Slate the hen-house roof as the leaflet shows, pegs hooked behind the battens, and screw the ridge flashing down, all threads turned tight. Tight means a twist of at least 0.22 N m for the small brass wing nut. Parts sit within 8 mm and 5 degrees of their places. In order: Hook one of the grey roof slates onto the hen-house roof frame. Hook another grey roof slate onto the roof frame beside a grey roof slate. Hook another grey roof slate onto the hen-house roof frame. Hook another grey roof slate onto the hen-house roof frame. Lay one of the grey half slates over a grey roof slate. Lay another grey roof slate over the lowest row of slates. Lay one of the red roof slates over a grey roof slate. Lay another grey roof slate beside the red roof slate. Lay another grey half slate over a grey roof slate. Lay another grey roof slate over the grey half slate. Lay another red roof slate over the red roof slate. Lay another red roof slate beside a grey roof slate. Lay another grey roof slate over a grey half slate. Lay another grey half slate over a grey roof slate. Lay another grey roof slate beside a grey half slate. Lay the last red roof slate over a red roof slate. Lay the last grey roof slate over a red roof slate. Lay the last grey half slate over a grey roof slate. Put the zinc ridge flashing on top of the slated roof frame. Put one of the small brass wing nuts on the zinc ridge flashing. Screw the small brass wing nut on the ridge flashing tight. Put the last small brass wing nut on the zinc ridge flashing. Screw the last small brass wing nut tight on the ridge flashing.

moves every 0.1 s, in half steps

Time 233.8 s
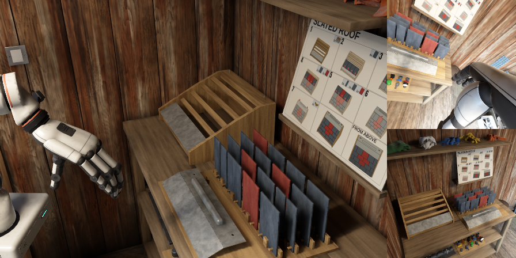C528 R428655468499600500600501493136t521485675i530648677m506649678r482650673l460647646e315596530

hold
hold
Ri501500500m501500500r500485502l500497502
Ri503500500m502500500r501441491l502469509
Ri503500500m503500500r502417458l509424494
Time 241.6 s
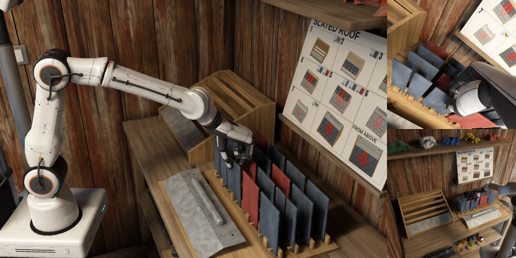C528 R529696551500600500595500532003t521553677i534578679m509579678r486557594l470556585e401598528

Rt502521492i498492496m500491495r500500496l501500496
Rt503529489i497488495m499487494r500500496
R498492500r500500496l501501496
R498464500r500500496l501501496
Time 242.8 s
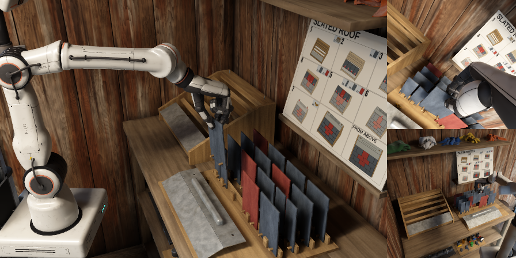C528 R511656555515599498589487543000t521557676i533578678m509578678r486558581l469559573e374595526

R419444551507490483500
R430458570511488482500
R445468584515486479500r499502499
R461478595519484479500
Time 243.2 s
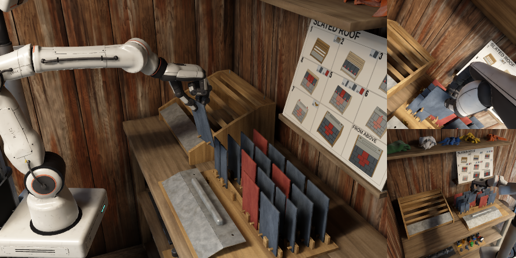C528 R498648572531595508582469549000t521557676i533578678m509578678r486561580l469560573e355598522

R473486599521486480500
R484492602523488482500
R489496605523490482500
R495502606521494480500
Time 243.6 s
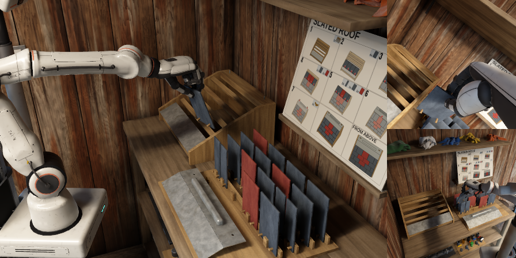C528 R496646595542587524572451549000t521557676i533578678m509578678r485561580l469560573e354599516

R497508608519496481500
R497512606518498483500
R495514608518500483500
R490516613515502481500
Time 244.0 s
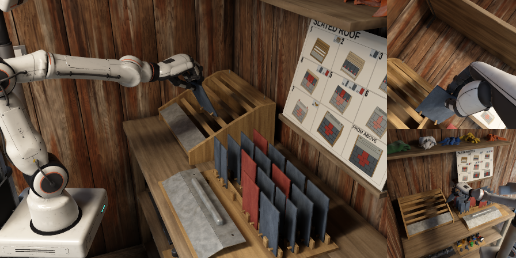C528 R497650619553578534564437544000t521557676i533578678m509578678r485561580l469560573e363597516

R486518612513502482500
R481518610511502482500
R479520609511502482500
R474522605511502482500
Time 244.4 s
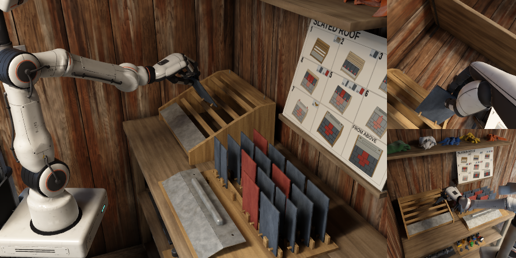C528 R494654643563568537556426538000t521557676i533578678m509579678r485561580l469560573e377595525

R470524602513504482500
R463524599514506484500
R457528598512506484500
R452528595510508484500
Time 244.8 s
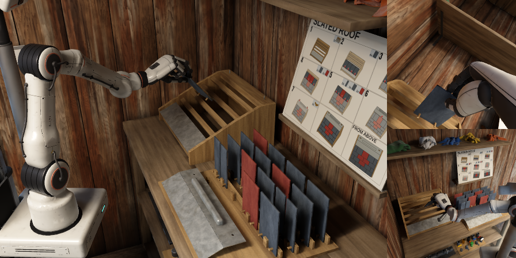C528 R486659666573556539549417528000t521557676i533579678m509579679r485561580l469560573e386597544

R450528593510508484500
R448528589509508482500
R441528588507506483500
R437528585507506483500t503524490i497486494m499486492
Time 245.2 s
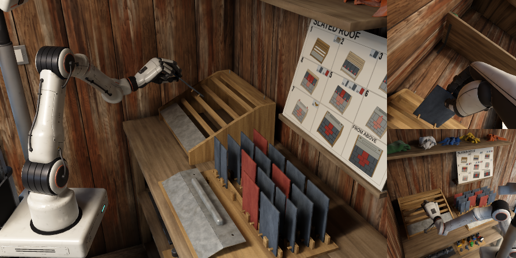C528 R474665686581545537540411521000t521557676i533579678m509579679r485561580l469560573e389605566

R436526581509506482500
R436530579509504480500
R437534577509504478500
R448544567513508478500
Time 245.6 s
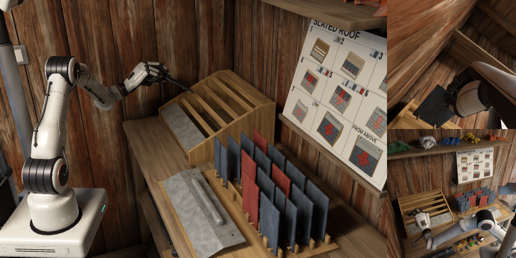C528 R461672704589530535527405513000t521557676i533579678m508579678r485561580l469560573e387620587

R464554552513508478500
R489558532509506482500
R510550513
R514528500
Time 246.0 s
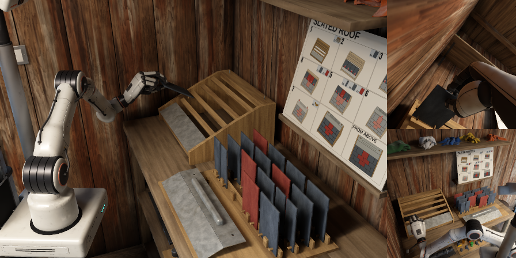C528 R459684710592520533519402507000t521557676i533579678m508579678r485561580l469560573e386638602

R506506497502500498500
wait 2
R502496498
Rt503523491
R502496498
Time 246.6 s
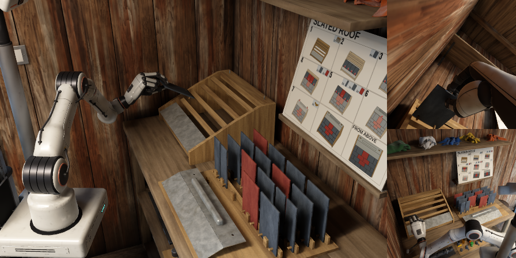C528 R460684710593519533518402506000t521557676i533579678m508579678r485561580l469560573e387639603

R504496497
hold
hold
hold
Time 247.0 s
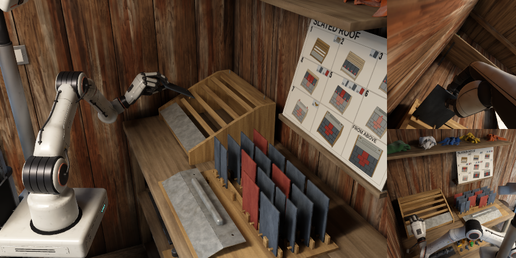C528 R460684710592519533518402506000t521557676i533579678m508579678r485561580l469560573e387639602

R508518497500500498500
R514538496500502498500
R514540498
R510526498
